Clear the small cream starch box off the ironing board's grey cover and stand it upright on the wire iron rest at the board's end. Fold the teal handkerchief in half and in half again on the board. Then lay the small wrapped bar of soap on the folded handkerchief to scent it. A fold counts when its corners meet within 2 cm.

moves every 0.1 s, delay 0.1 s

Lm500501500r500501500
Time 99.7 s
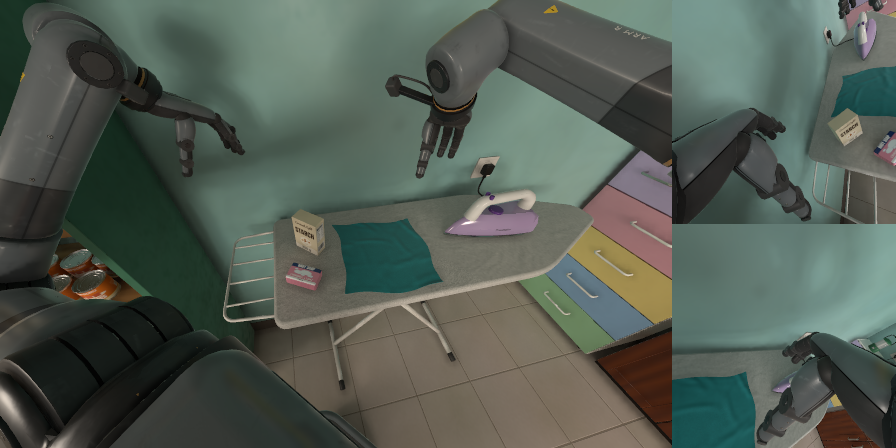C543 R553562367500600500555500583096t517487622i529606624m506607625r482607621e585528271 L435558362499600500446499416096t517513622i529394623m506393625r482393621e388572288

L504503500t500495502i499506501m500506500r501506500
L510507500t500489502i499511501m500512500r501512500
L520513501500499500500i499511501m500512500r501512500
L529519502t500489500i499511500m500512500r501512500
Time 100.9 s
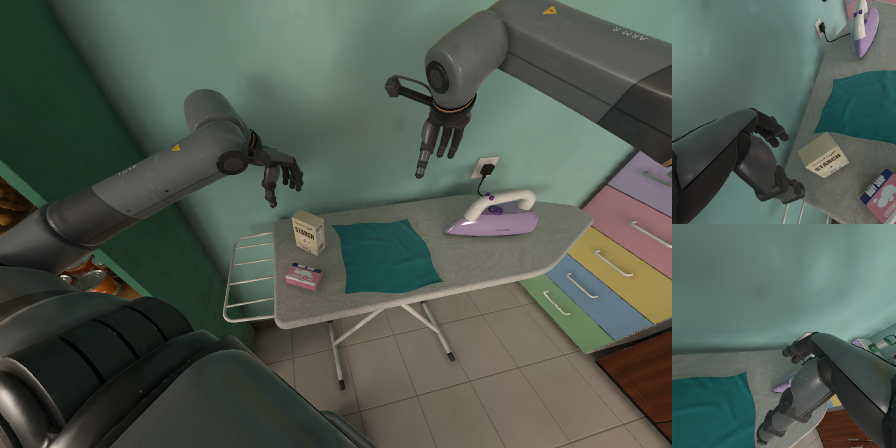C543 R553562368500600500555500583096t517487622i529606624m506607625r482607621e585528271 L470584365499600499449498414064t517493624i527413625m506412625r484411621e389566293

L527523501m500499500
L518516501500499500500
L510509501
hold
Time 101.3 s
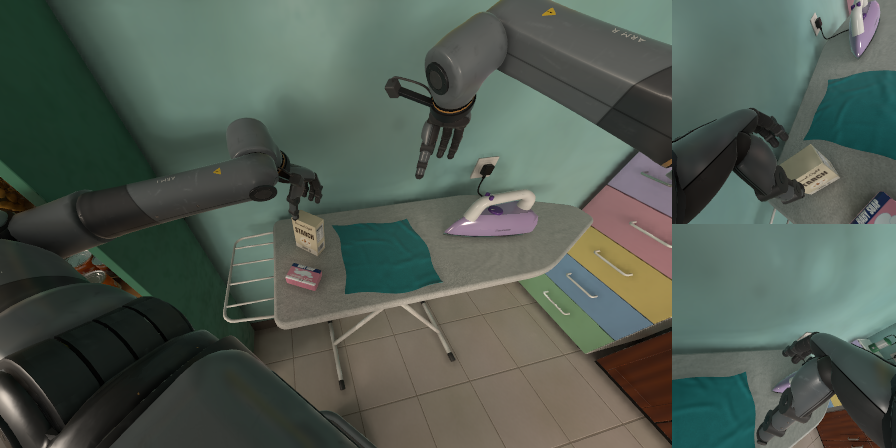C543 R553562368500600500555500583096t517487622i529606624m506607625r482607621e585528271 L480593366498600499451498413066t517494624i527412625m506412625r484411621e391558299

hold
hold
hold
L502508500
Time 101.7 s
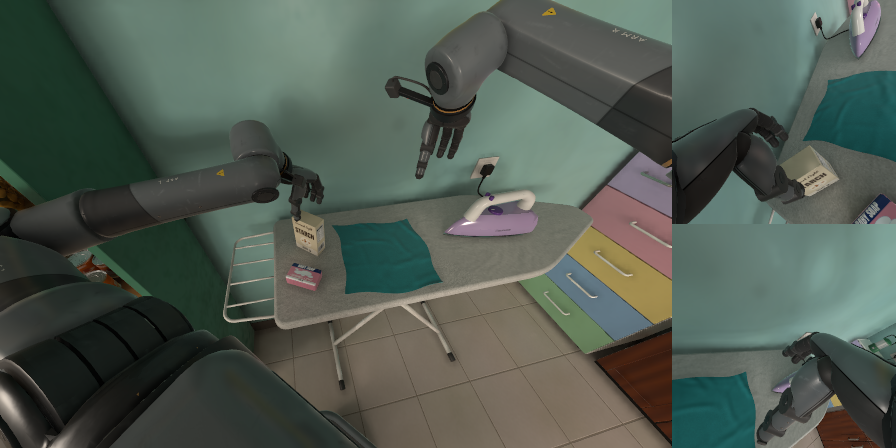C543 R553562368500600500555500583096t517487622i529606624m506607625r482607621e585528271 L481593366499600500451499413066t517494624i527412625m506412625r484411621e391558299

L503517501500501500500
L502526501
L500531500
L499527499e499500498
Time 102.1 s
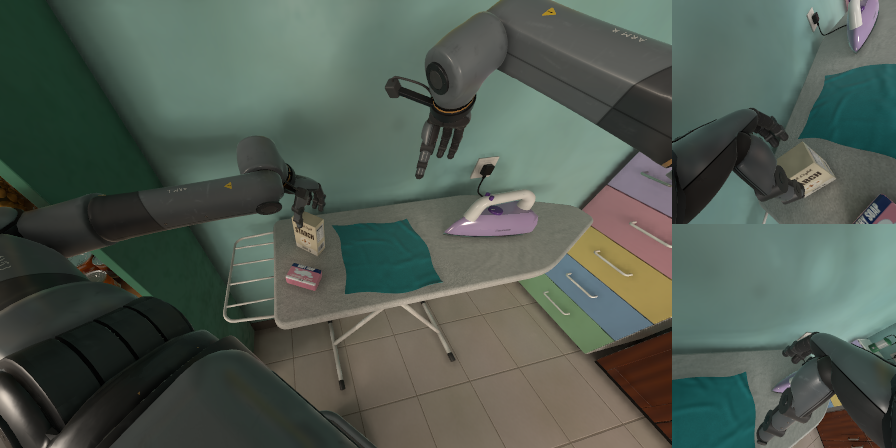C543 R553562368500600500555500583096t517487622i529606624m506607625r482607621e585528271 L481602366499600499450499413066t517494624i527412625m506411625r484411621e391557299

L499519499e499497499
L500509500
hold
hold
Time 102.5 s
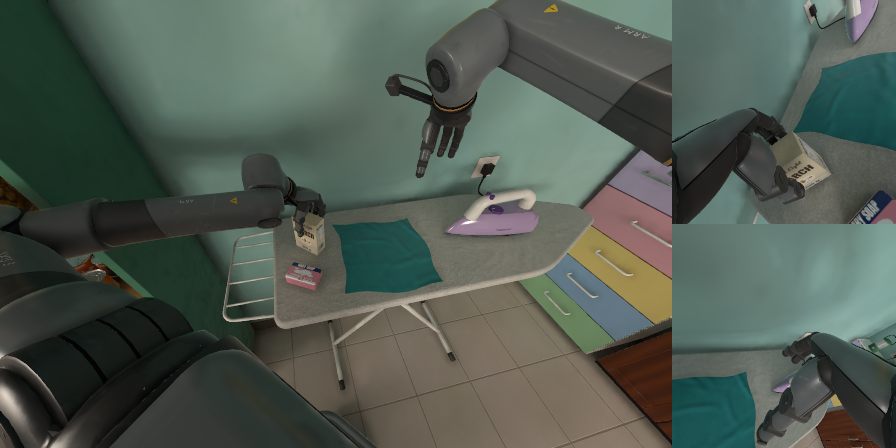C543 R553562368500600500555500583096t517487622i529606624m506607625r482607621e585528271 L481608366499600499450499413066t517494624i527412625m506411625r484411621e391556299

hold
Lt500499500i500502500m500503500r500503500
Lt500493500i499508500m500508500r501508500
Lt500490500i499512500m500512500r501512500
Lt500490500i499511500m500512500r501512500
Lt500490500i499511500m500511500r501511500
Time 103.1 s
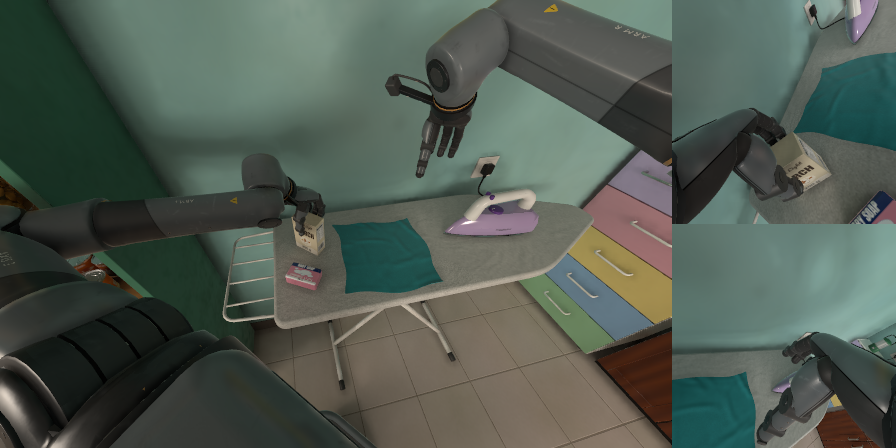C543 R553562368500600500555500583096t517487622i529606624m506607625r482607621e585528271 L481608366499600500450499413057t517491624i527417625m506417625r484417621e391556299

Lt500491500i499505500m500505500r500505500
Lt500501500i500502500m500501500r500504500
L500500499t500498499i500502499m500501499r500501500
Lt500493498i500505499m500503499r500502499
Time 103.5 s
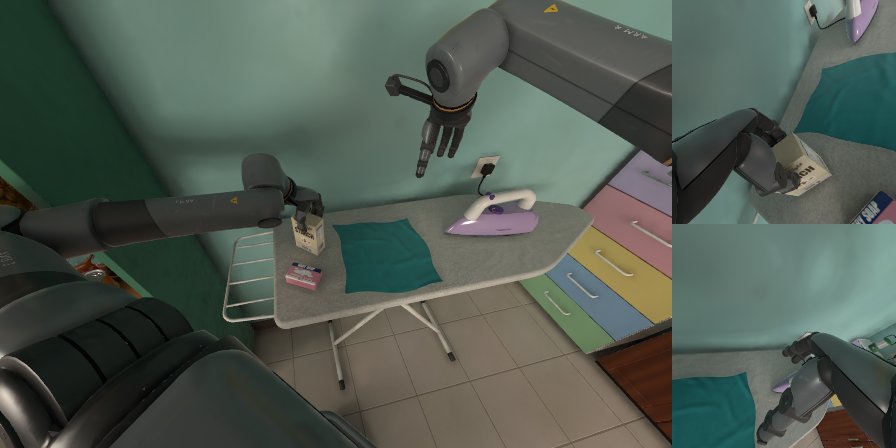C543 R553562368500600500555500583096t517487622i529606624m506607625r482607621e585528271 L481608366499600500450499413038t517482624i526427625m506427625r485428621e391556299

Lt500490498
Lt500489498i499507499m500504499
Lr500501500
Lm500505500
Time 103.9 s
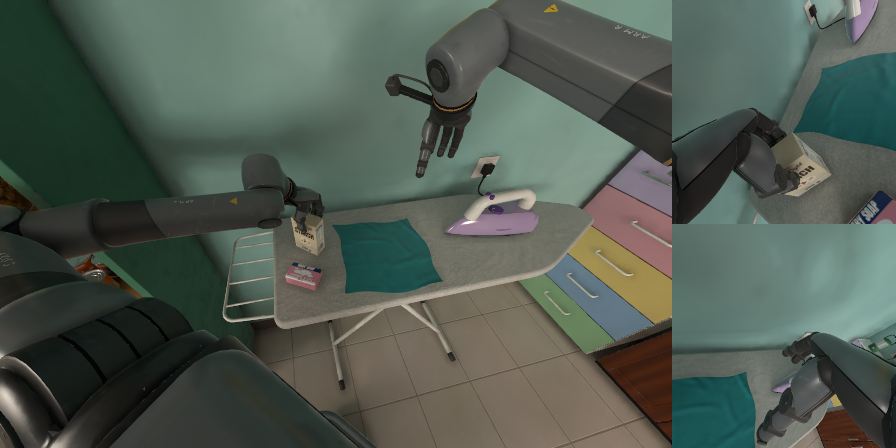C543 R553562368500600500555500583096t517487622i529606624m506607625r482607621e585528271 L481608366499600500450499413036t517481623i526428625m506428624r485428621e391556299

Lt501490499
Lm500504499
L500498500
L500492500
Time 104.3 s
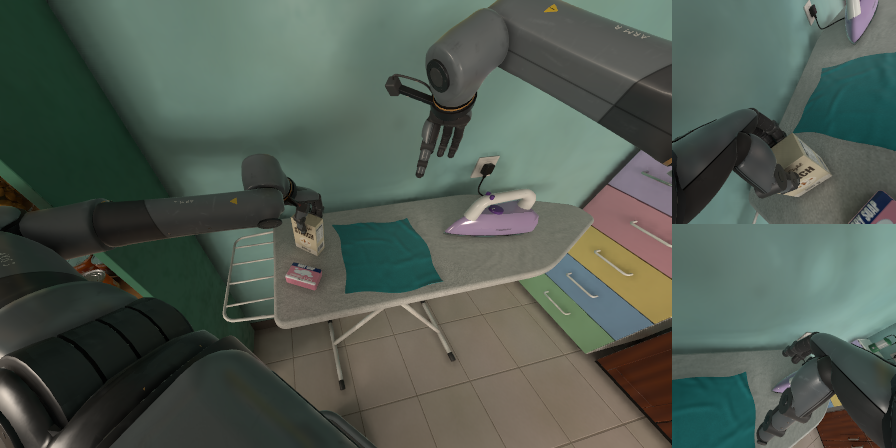C543 R553562368500600500555500583096t517487622i529606624m506607625r482607621e585528271 L481608366499600500450499413035t517481624i526429625m506429625r485428621e391556299

L500483500500501500500
L497473498500504500500
L493468496500508500500
L483475491500512500500
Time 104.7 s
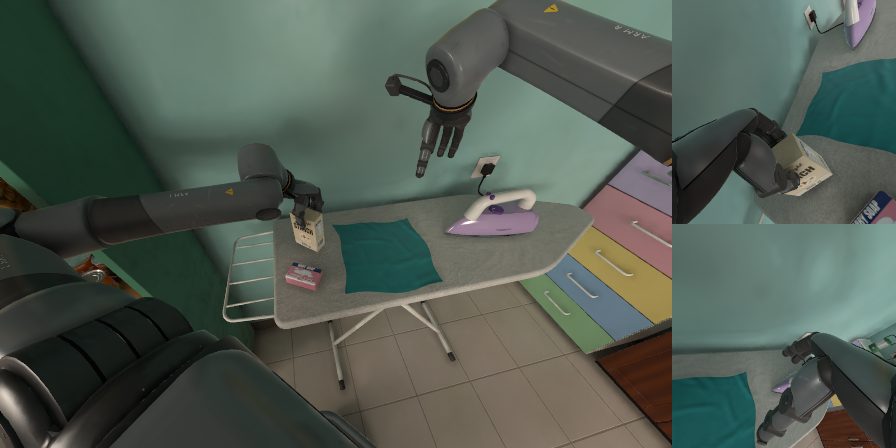C543 R553562367500600500555500583096t517487622i529606624m506607625r482607621e585528271 L481603366499600499449499414035t517481624i526429625m506429625r485429621e390557298

L473487487500515500500
L468495485500517500500
L467498484500518500500e493523467
L468500484500517500500e496518470
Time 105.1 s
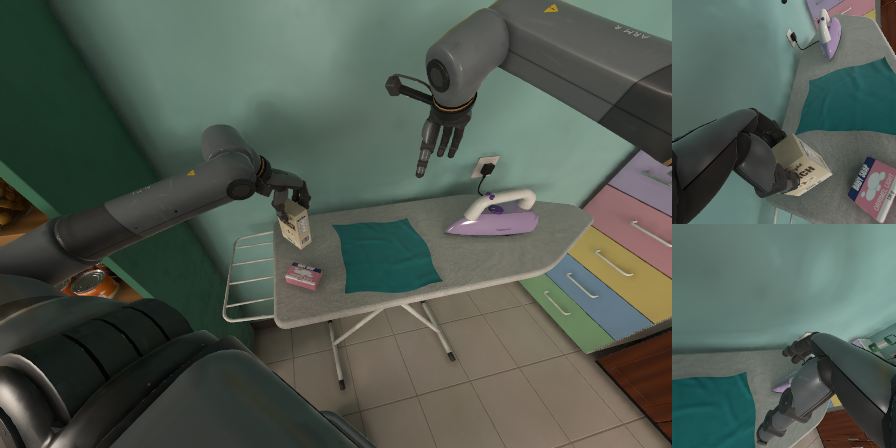C543 R553562368500600500555500583096t517487622i529606624m506607625r482607621e585528271 L471594361499600500431499428035t517481624i526429625m506429625r485429621e387568288

L468500484500517500500
L468499484500518500500
L468499485500518501500
L467500485499517501500
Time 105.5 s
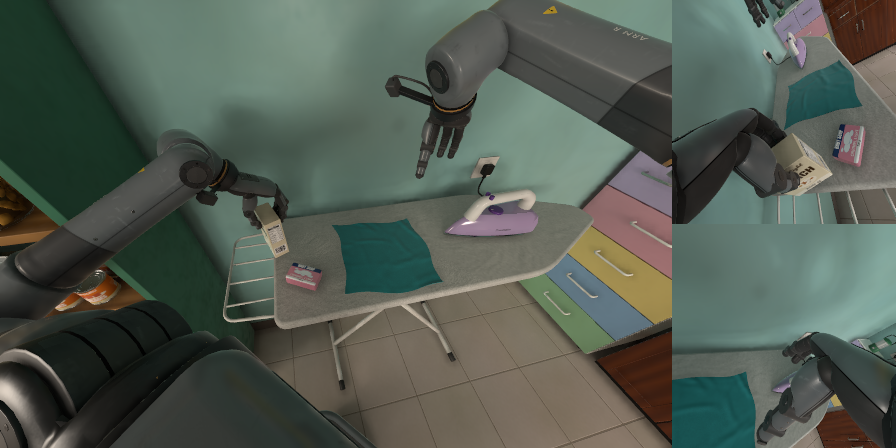C543 R553562368500600500555500583096t517487622i529606624m506607625r482607621e585528271 L459595355500600500416500445035t517481624i526429625m506429625r485429621e386577275

L467501485499517501500
L469505485499517501500
L473511487499517500500
L483521492499515500500
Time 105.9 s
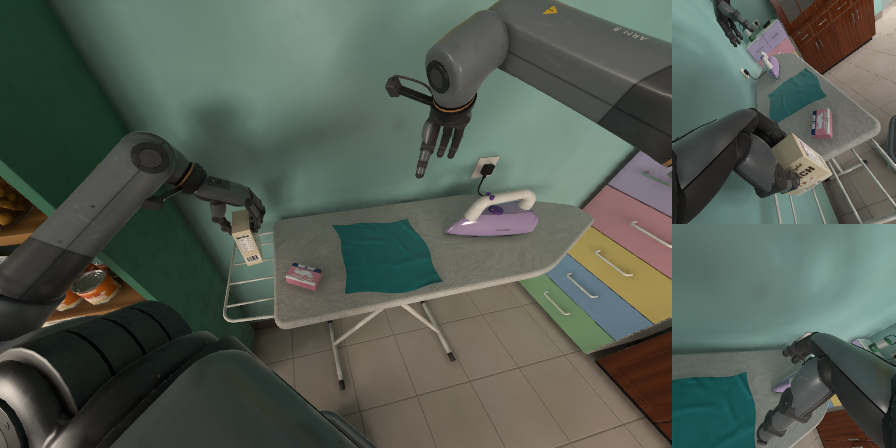C543 R553562368500600500555500583096t517487622i529606624m506607625r482607621e585528271 L443596348499600500404499472035t517481624i526429625m506429625r485429621e387581269

L493528497499512501500e500501497
L498527499500507501500e500500497
L500520500
L500510499
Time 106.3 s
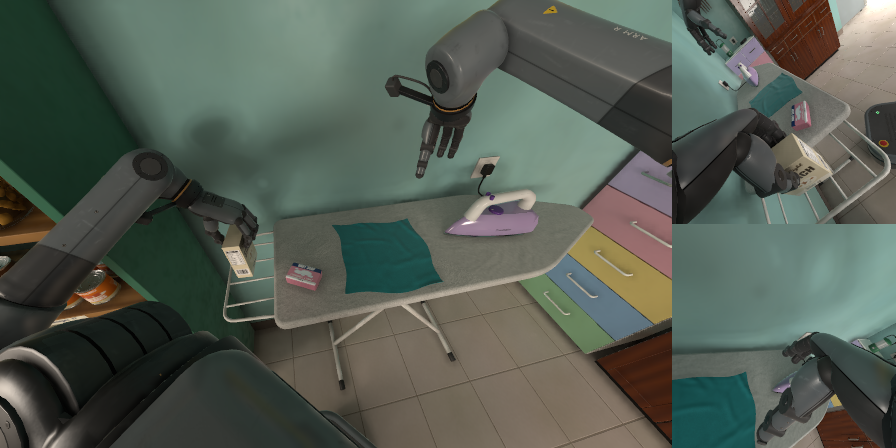C543 R553562367500600500555500583096t517487622i529606624m506607625r482607621e585528271 L438606345499600500401499489035t517481624i526429625m506429625r485429621e388583266

hold
hold
hold
L501503502500496500500
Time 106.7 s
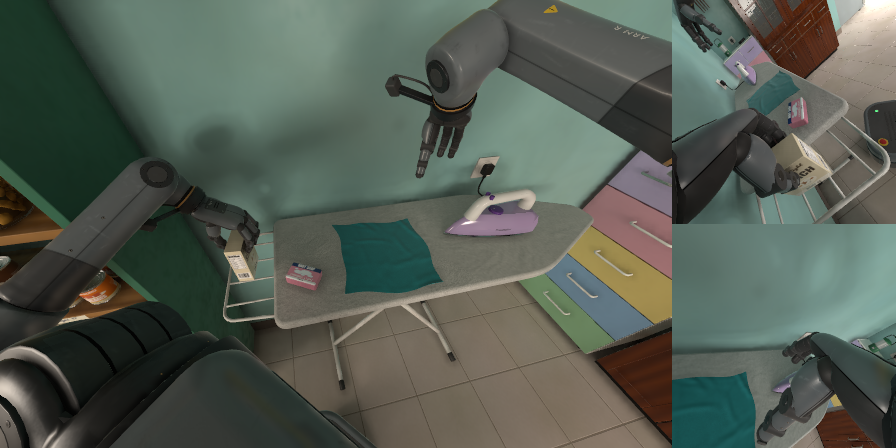C543 R553562368500600500555500583096t517487622i529606624m506607625r482607621e585528271 L438609345499600500401499490035t517481624i526429625m506429625r485429621e388583265

L501506504500492500500
L501508503500493500500
L501508501
L500505500500499500500
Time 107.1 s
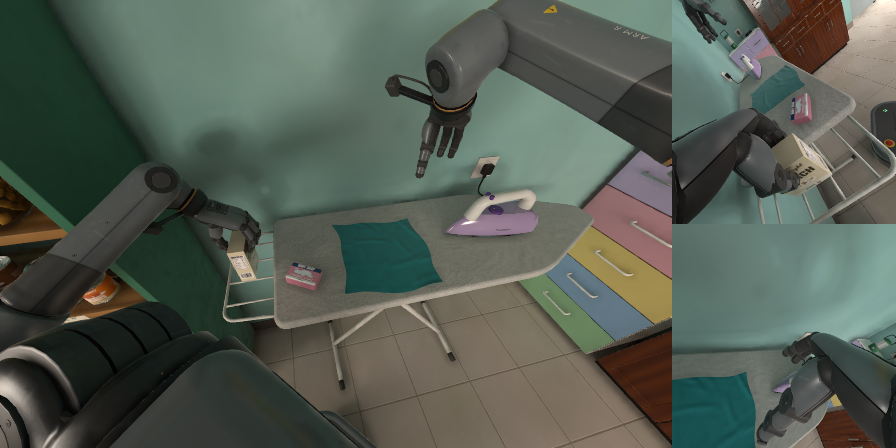C543 R553562368500600500555500583096t517487622i529606624m506607625r482607621e585528271 L438611347499600500402499482035t517481624i526429625m506429625r485429621e388584264

hold
hold
Lt502492499i500504499m500503499
L500499500t501497500i500501500m500501500
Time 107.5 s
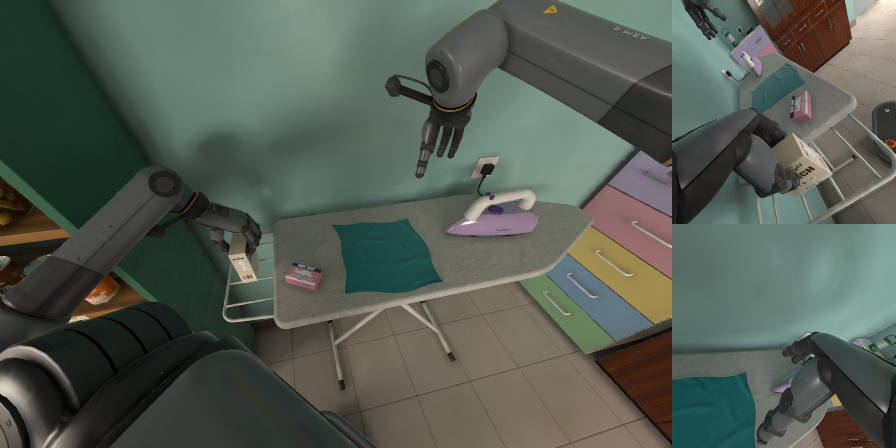C543 R553562368500600500555500583096t517487622i529606624m506607625r482607621e585528271 L438613347499600500402499481035t517481624i526429625m506429625r485429621e388584264

Lt500501500i500499500m500499500r500499500
L500498500t499501500i500499500m500498500r500498500
L500493500t499502500i500498500m500498500r500497500
L501487499t500502500i500498500m500498500r500497500
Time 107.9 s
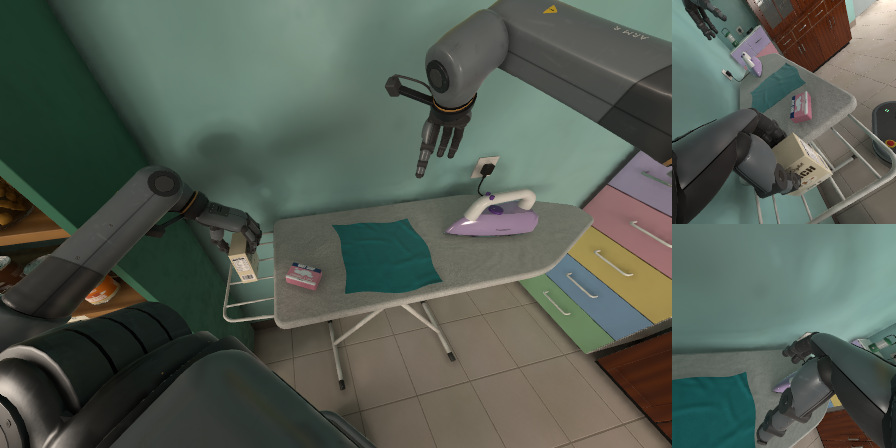C543 R553562368500600500555500583096t517487622i529606624m506607625r482607621e585528271 L438612347499600500402499481039t517483624i526428625m506428625r485428621e388584264

L501482499t500505500i501494500m500494500r499494500
L500478500t500509500i501489500m500489500r499489500
L502473500t500509500i501488500m500488500r499488500
L504471501r499492500
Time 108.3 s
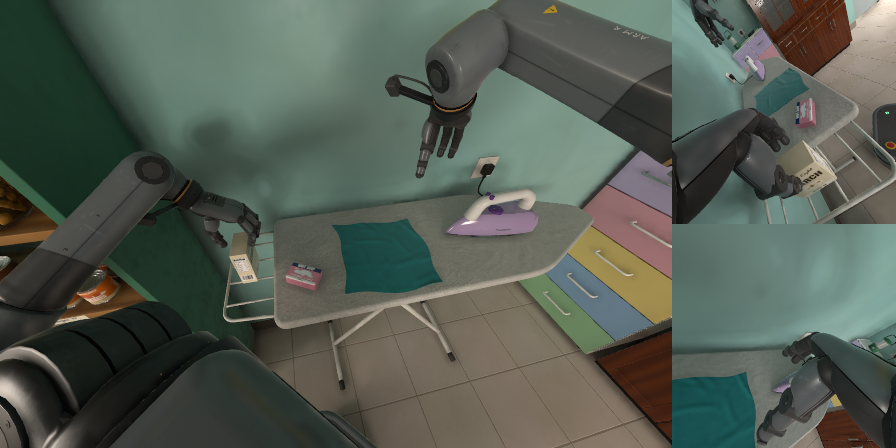C543 R553562368500600500555500583096t517487622i529606624m506607625r482607621e585528271 L439604347499600500402499481054t517489624i527419625m506419625r484418621e388583266

L508478501
L511488501
L508496501
hold
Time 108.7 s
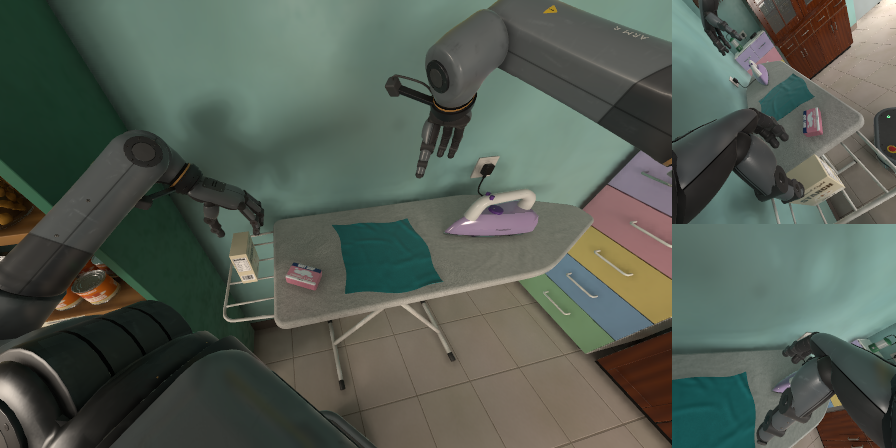C543 R553562368500600500555500583096t517487622i529606624m506607625r482607621e585528271 L442596347499600500402499481064t517494624i527413625m506413625r484413621e387581270

hold
hold
Le502505501
Le508518505
Le515529510
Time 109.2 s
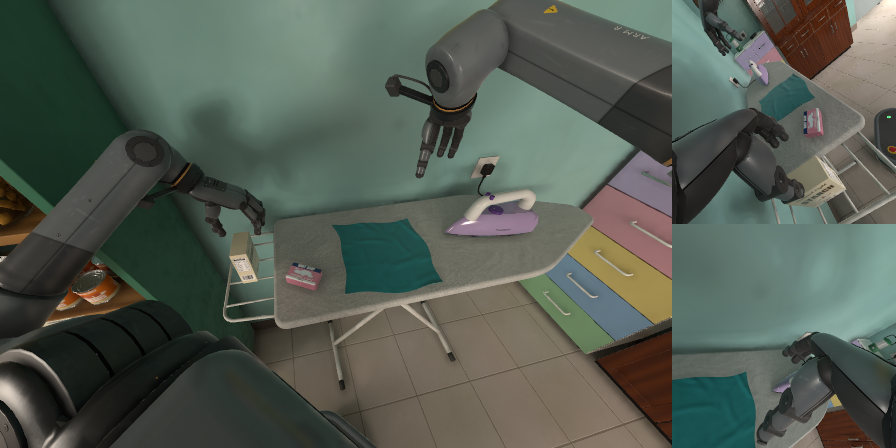C543 R553562368500600500555500583096t517487622i529606624m506607625r482607621e585528271 L442596347499600500402499481064t517494624i527413625m506413625r484413621e387582271

L500500500e518532512
Le520532513
Le523531515
Le519522512
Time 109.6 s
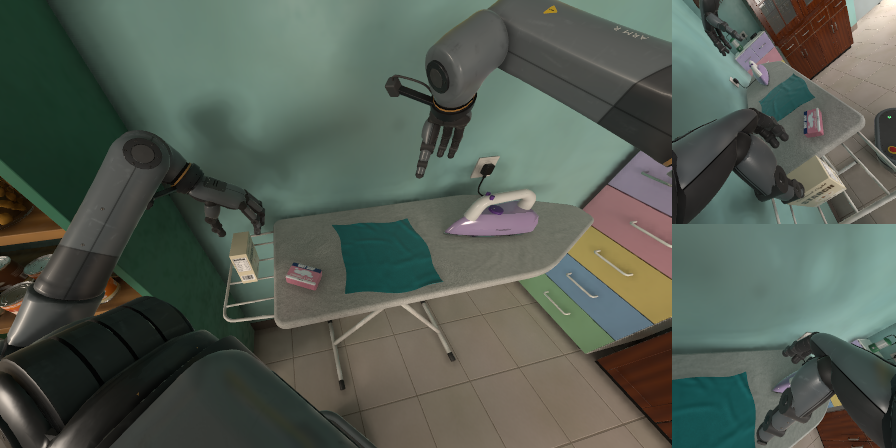C543 R553562368500600500555500583096t517487622i529606624m506607625r482607621e585528271 L442596347499600500402499481064t517494624i527413625m506413625r484413621e395595275

hold
hold
hold
hold
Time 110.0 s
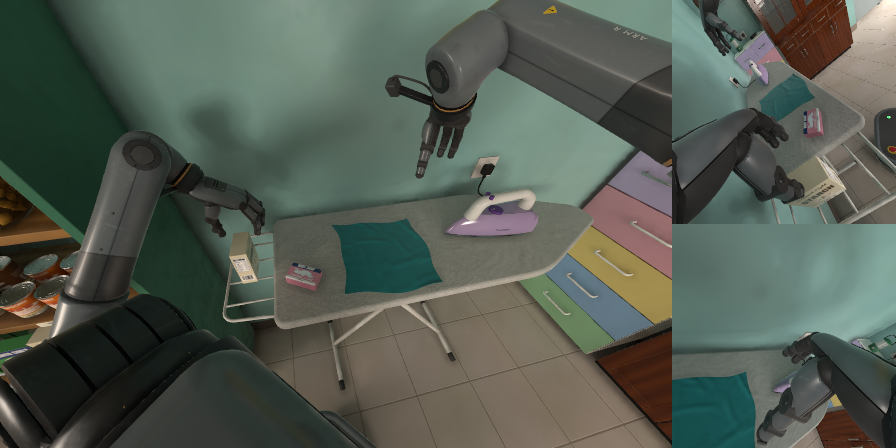C543 R553562368500600500555500583096t517487622i529606624m506607625r482607621e585528271 L442596347499600499402499481064t517494624i527413625m506413625r484413621e400601278

R499501500500500501500
R497503502502501504500
R494507504503503507500
R491511505504504511500
R486514506506505516500e507510500
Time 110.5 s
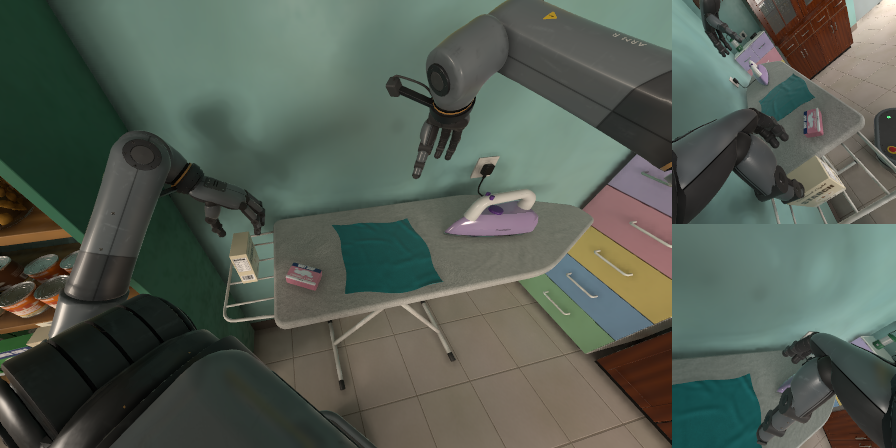C543 R551563369495600502557501582096t517487622i529606624m506607625r482607621e586529271 L442596347499600500402499481064t517494624i527413625m506413625r484413621e400601278

R483515507507507520500e509511498
R480516508507509524500e509516499
R478517508506511529500e510520499
R476516508506513533500e512520496
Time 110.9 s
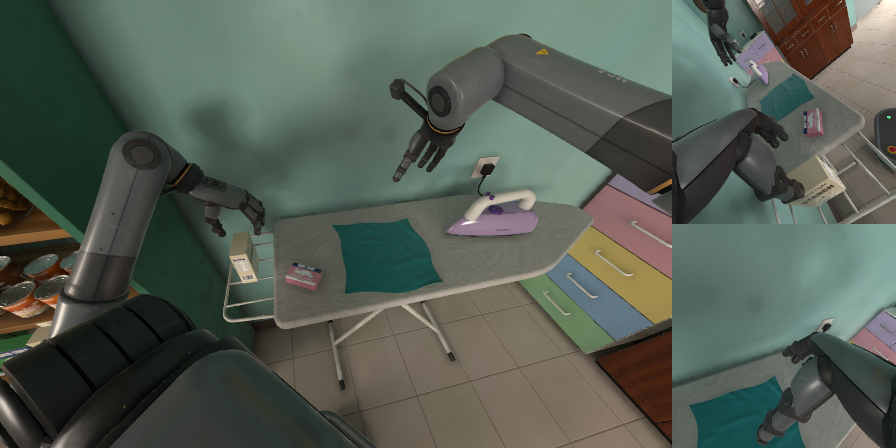C543 R544569372472595512562509578096t517487622i529606623m506607625r482607621e589535271 L442596347499600500402499481064t517494624i527413625m506413625r484413621e399601278

R475514506505515537500e513523495
R476511505502518541500e512526495
R478508503500520545500e513527493
R482505502498521548500e514529490
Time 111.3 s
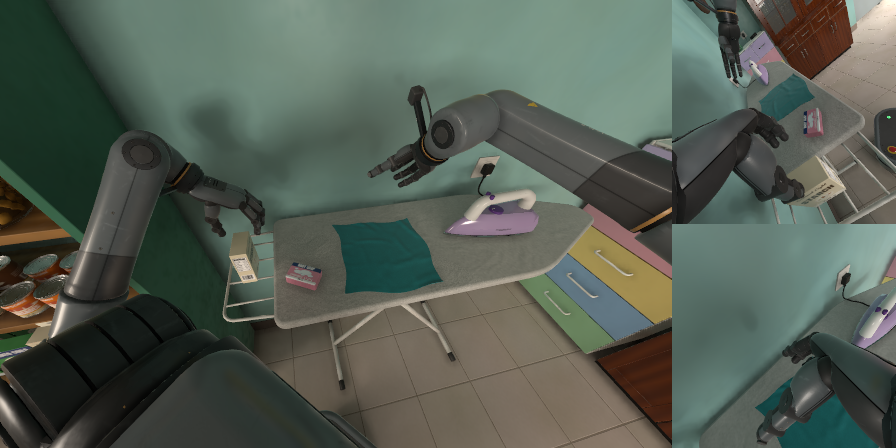C543 R531575376429563531565542563096t517487622i529606623m506607625r482607621e594545269 L442596347499600499402499481064t517494624i527413625m506413625r484413621e399600278

R487503501495522552500e514532488
R493500500492523555500e512532488
R499500499489523557500e511533486
R506500498487522558500e510533484
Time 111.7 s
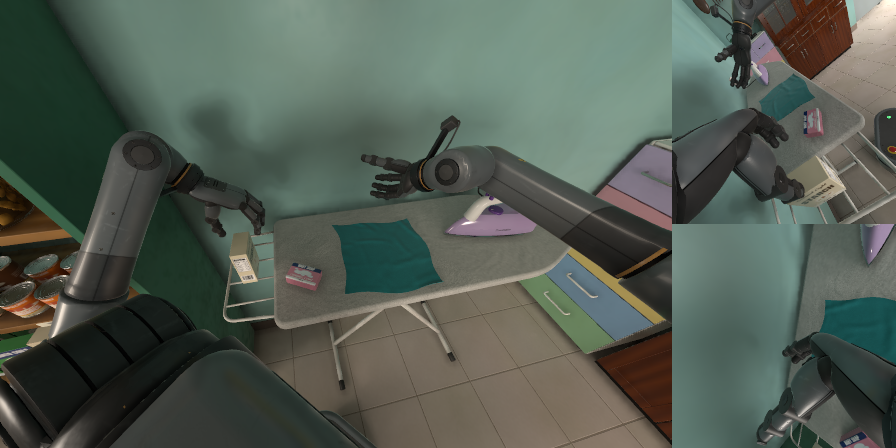C543 R524574377417504556533585541096t517487622i529606623m506607625r482607621e600558265 L442596347499600499402499481064t517494624i527413625m506413625r484413621e399601278

R513502497485522559500e509532483
R519505496484521558500e508530482
R524509494484520558500
R527512493484518557500
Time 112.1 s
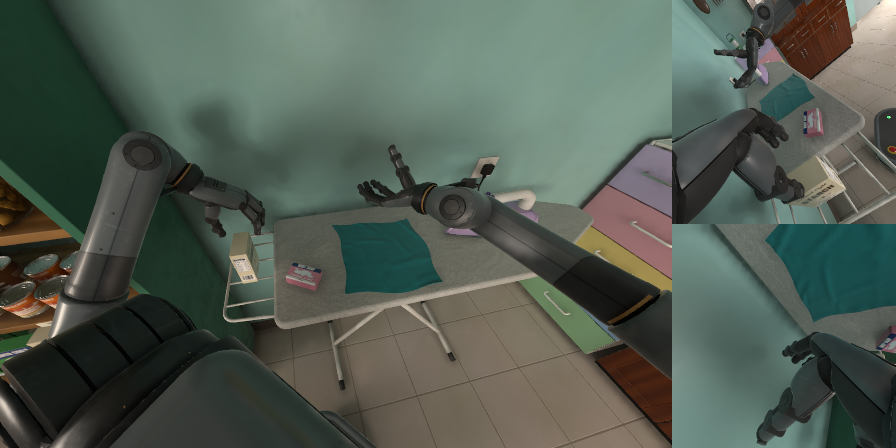C543 R530574377459462583461590522096t517487622i529606623m506607625r482607621e603571258 L442596347499600499402499481064t517494624i527413625m506413625r484413621e399601278

R529515491485517557500
R530518490486517555500e502528479
R528520489488516551500e502521481
R526521488490514548500e501520481
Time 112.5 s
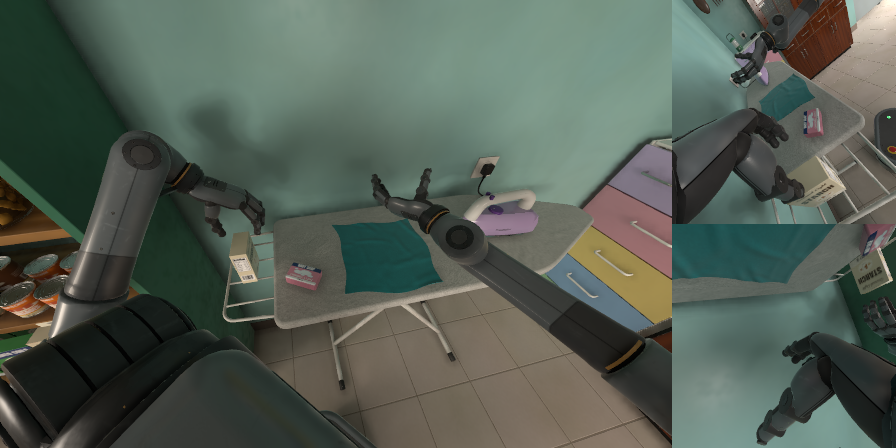C543 R543579375508468595414545523096t517487622i529606623m506607625r482607621e605583249 L442596347499600499402499481064t517494624i527413625m506413625r484413621e399601278

R525522487491513544500e500520481
R523521487493512539500e500517483
R521520488495511535500e499514485
R517518489496510530500e499511487
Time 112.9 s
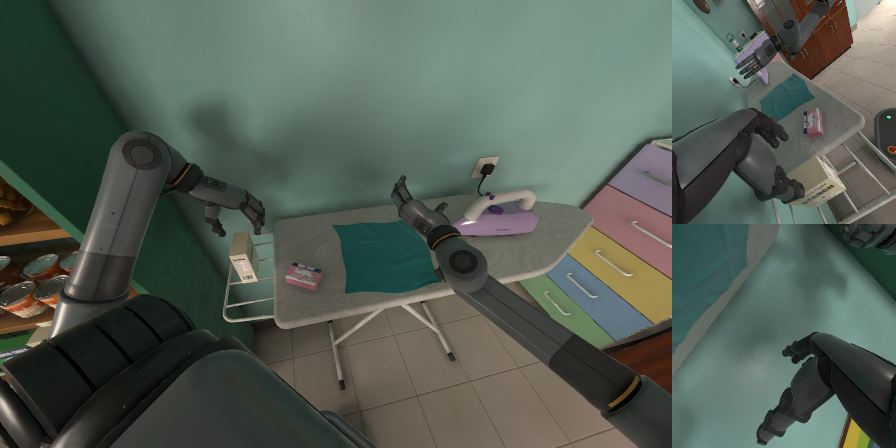C543 R556591368542505591411480542096t517487622i529606623m506607625r482607621e606591241 L442596347499600499402499481064t517494624i527413625m506413625r484413621e399601278

R514515490497509524500e499509489
R510512491498507518500e499508491 L500500500
R508509494499505513500e499505494
R505505496499503508500
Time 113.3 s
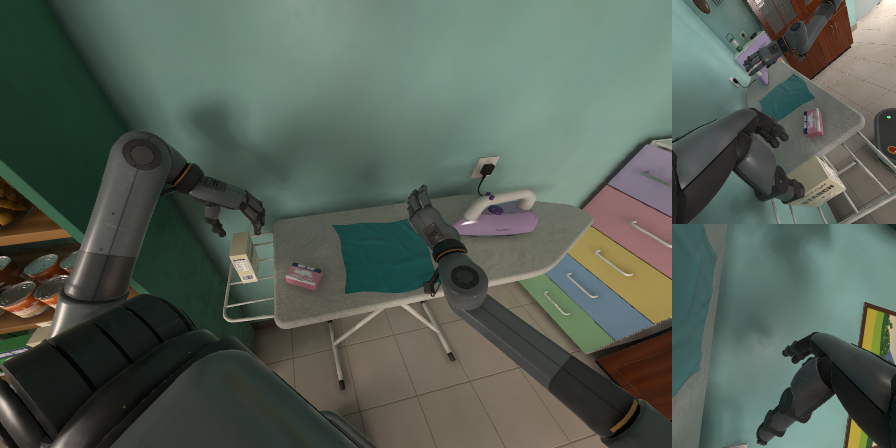C543 R563598364547526584431452554096t517487622i529606623m506607625r482607621e605595236 L442596347499600499402499481064t517494624i527413625m506413625r484413621e399601278

hold
R500500500
R500500500500500500500
hold
R500500500t500501501i500499501m500498500r500498500 Lt500499500i500501500m500502500r500502500
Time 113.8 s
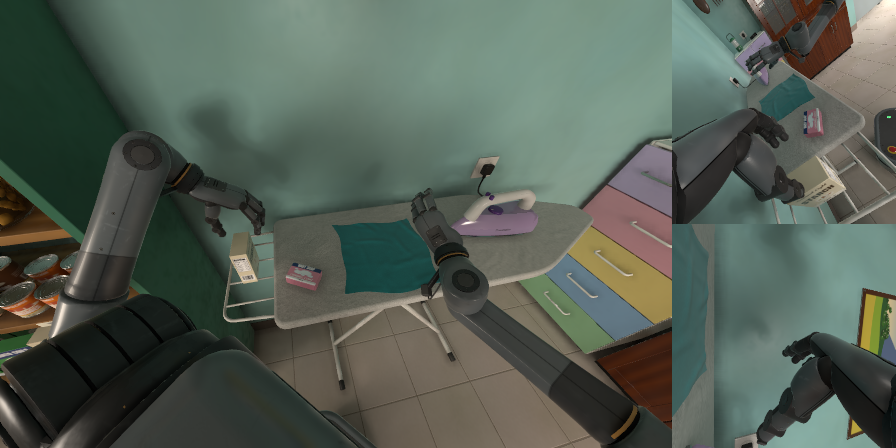C543 R564600363548530583436447556096t517487622i529606623m506607625r482607621e605596235 L442596347499600500402499481064t517494624i527413625m506413625r484413621e399601278

R500500501499501501500t500507502i499493501m500493500r501493500 L506500504t500494500i499506500m500507500r501507500e496495502
R500501501497501503500t500511501i499489501m500488500r501488500 L513501508500499500500t500489500i499511500m500512500r501512500e491487503
R500502501494501504500t500514501i499486500m500488500r501488500 L517502511500494500500t500490500i499511500r501510500e489484502
R500504502492502506500t500513500i499488500m500488500r501488500 L520502513500488500500t500492500i500505500r500505500e492488502
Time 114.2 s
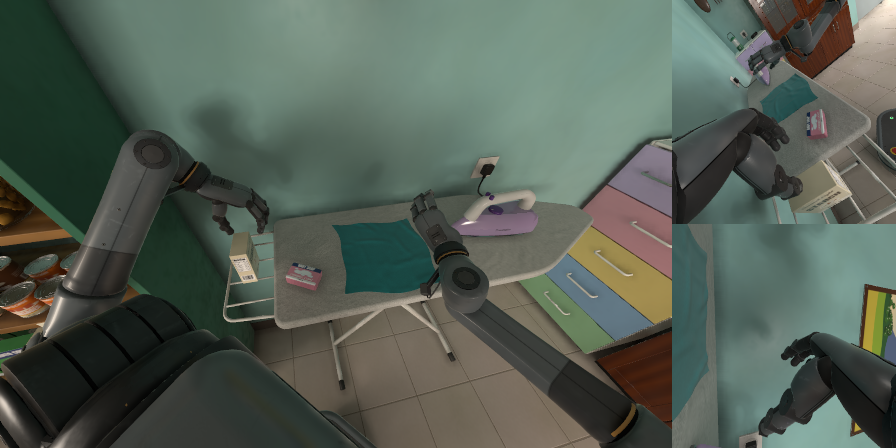C543 R564601363547534581438447558085t517496624i528596625m506598625r483597621e605596236 L446596350499600499402499479048t517486624i526421625m506422625r485422621e398598279

R500505502490503508500t500512500i499488500m500488500r501488500 L523502515500484500500t500497500i500503500m500502500r500502500
R500505503489503509500t500513500i499487500m500488500r501488500 L525503516501483500500t500498500m500501500r500501500
R500505503488503509500t500513500i499488500m500488500r501488500 L526503516501482500500t500498499i500504499m500502499
R499506503488503509500t500501500i500499500m500499500r501494500 L526503515501482499500t500499500i500501500m500501500
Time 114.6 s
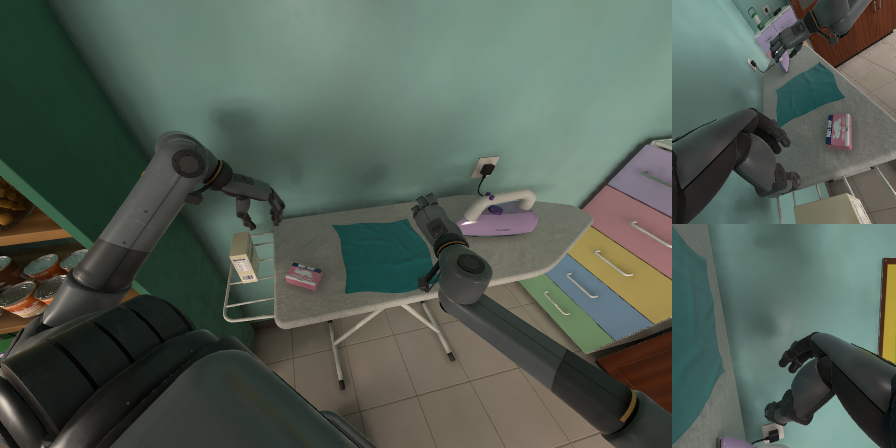C543 R564603364546551573447450569053t517512624i527580625m506583625r484582621e606592239 L456597356499600499410498457039t517481624i526426625m506426625r485425621e396594282

R500506503488504510500t500511499i500495500m500497500r500494500 L527504514501481499500
R500505503488504510500t500501500i500497500m500496500 L528506512500481500500
R500505504489503510500t500503500e502486511 L528506511500482500500
R500506504489503510500t500501500m500499500 L529507510501482499500
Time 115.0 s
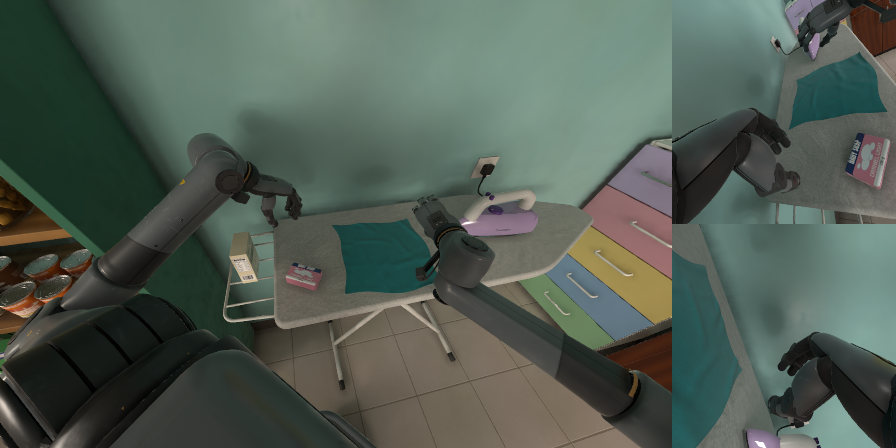C543 R564606365540569560458456579041t517519623i526575625m506577625r485575621e606588243 L467600362498600499425498434038t517481624i526426625m506426625r485425621e396592287

R501506503488503509500t501513498i499492499m500497499 L529508508501482499500
R500506503488503509500t500501500i500499500m500499500 L528509505501482500500
R501506504488503509500i500501500m500498500 L528510503500482500500
R501506504488503510500 L528511502500482500500
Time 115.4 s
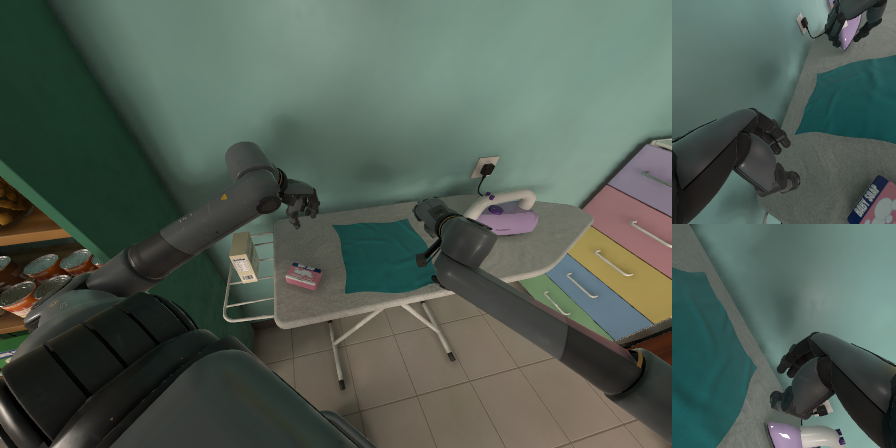C543 R564610366532584545468465588033t517524623i526571624m506575624r485575621e607582248 L479603365499600500446499416038t517481624i526426625m506426625r485425621e398589295

R501506504488504510500i500502500 L528512501500482500500
R501506504488504509500 L528513499500482500500
R501506503488503509500 L528513497500482499500
R501506503489503510500 L527514496501482499500
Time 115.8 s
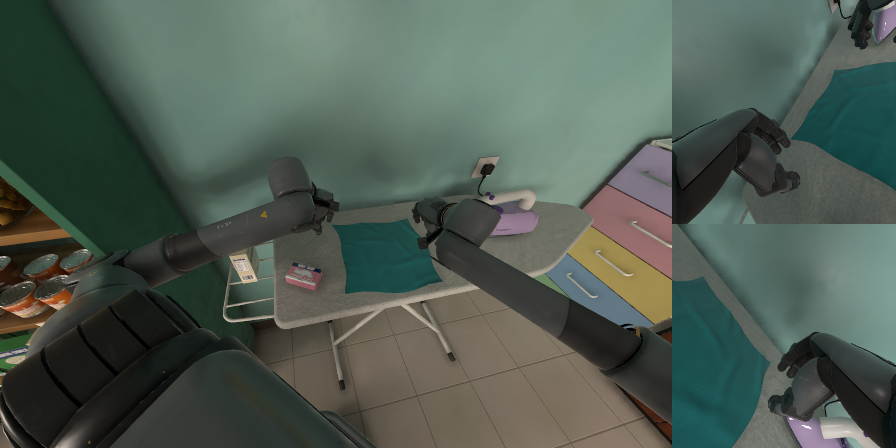C543 R564613367521594527477478595038t517520624i526574625m506574624r485575621e605578253 L491608366498600499470499405038t517481624i526426625m506426625r485425621e404587306

R501507503489503510500 L526515494500482500500
R501506503489503509500 L526515493500482500500e530509522
R501506502489503508500 L524514493500483500500e530510519
R501505501491503508500 L522513494500484500500e531513514
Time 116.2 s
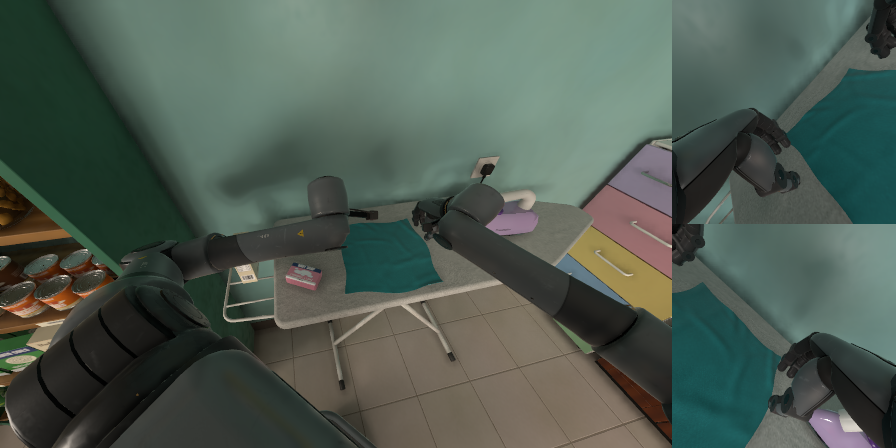C543 R564616368508599510483491598038t517520624i526574625m506574624r485575621e603575257 L503615363499600500497500400038t517481624i526426625m506426625r485425621e415591316

R500504501493502506500 L518510495499488500500
R501503501495501504500 L512507496500492500500
L506504497500496500500
hold
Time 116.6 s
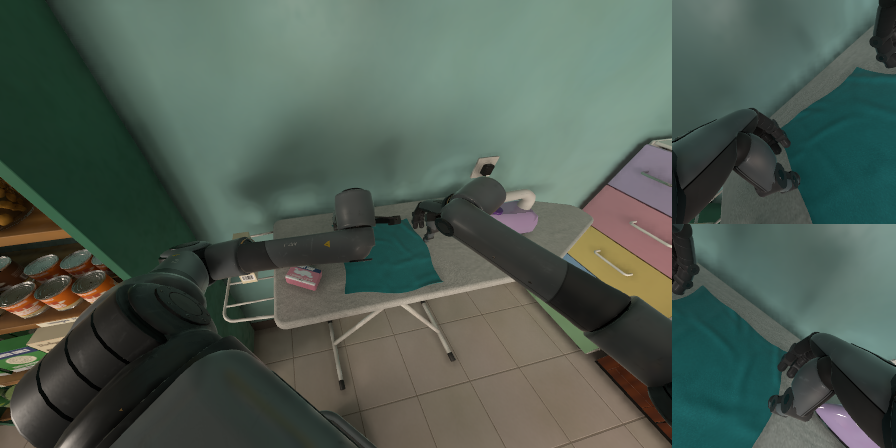C543 R564618368500600500486500599038t517520624i526574625m506574624r485575621e600574260 L509619361499600500513500401038t517481624i526426625m506426625r485425621e426596321

hold
hold
R502509500 L500508500
R503519500 L500517499
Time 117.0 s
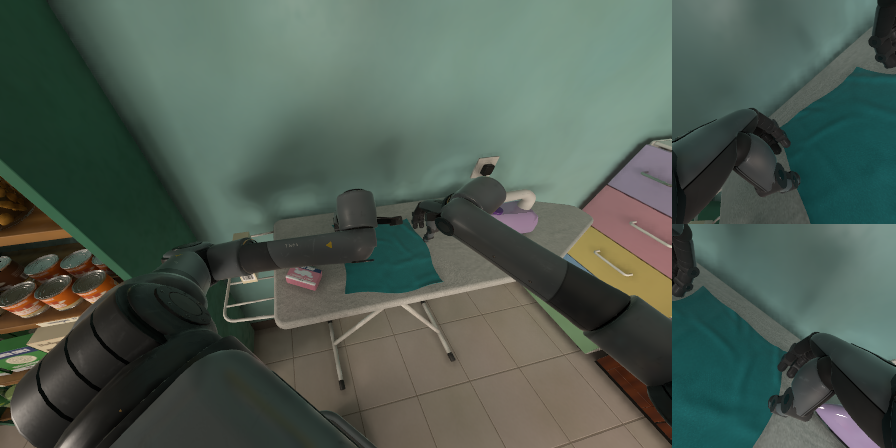C543 R564618368500600500486500599038t517520624i526574625m506574624r485575621e600574260 L510619361499600500514500401038t517481624i526426625m506426625r485425621e428596321

R502524499 L500523499
R502524499e499507498 L501523499
R501518500 L500518500
R500512500 L500511500
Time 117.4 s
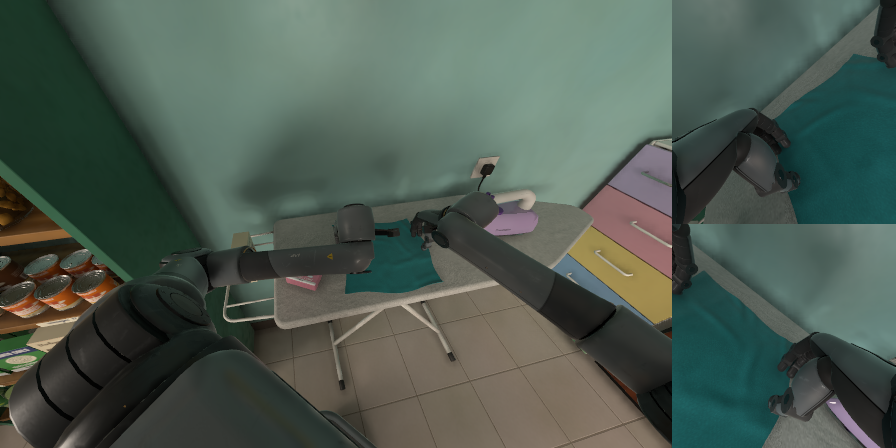C543 R565628368500600500486500599038t517520624i526574625m506574624r485575621e600577259 L510628361499600500513500401038t517481624i526426625m506426625r485425621e426598319

L500505500
R500502500 Lm500499500
hold
hold
R500502500t500503500i500498500m500498500r500497500 Lt500496500i500503500m500502500r500503500
